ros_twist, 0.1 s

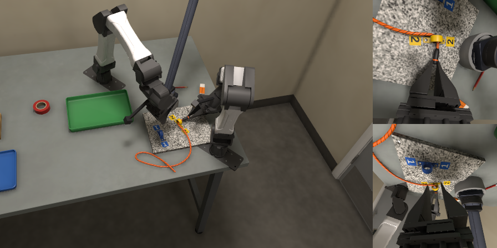R 137 72 930, -38 24 -89, -24 -96 -16, 28. L 11 130 886, 32 -38 -87, -44 -87 22, 11. Camera 819 570 1976, -55 -31 -78, -58 81 9

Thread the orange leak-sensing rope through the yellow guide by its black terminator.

right_twist: {linear: {x: 0.077, y: -0.051, z: 0.048}, angular: {x: -0.16, y: -0.10, z: -0.09}}
right_gripper: {position: 0.028}
left_twist: {linear: {x: -0.018, y: 0.033, z: 0.004}, angular: {x: 0.18, y: -0.25, z: -0.29}}
left_gripper: {position: 0.007}
